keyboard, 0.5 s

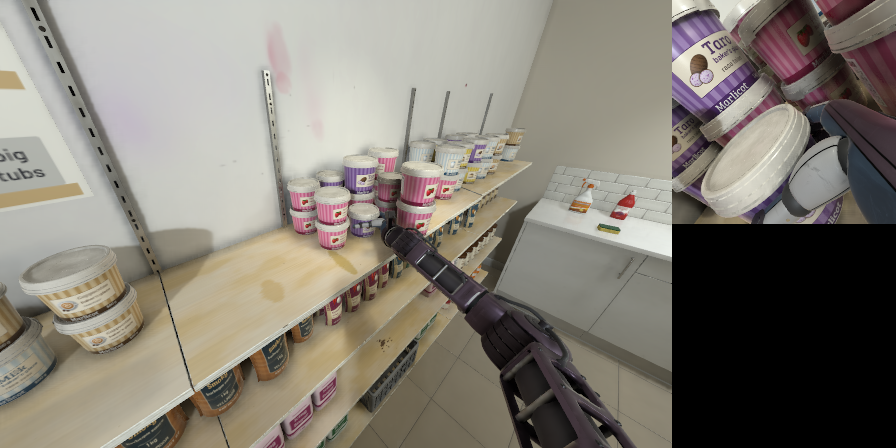R 89 322 635, -80 17 58, 59 0 81, 81, tips 12 -18 100, 17 94 101, 3 93 103, -11 93 100, -23 89 85. Base. Head -11 28. Camera 1688, 0 47 88, 100 0 0

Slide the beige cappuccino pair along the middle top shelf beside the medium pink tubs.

> d8 r1 s8 thumb 0 4 2 index 1 -3 2 little 0 2 -2
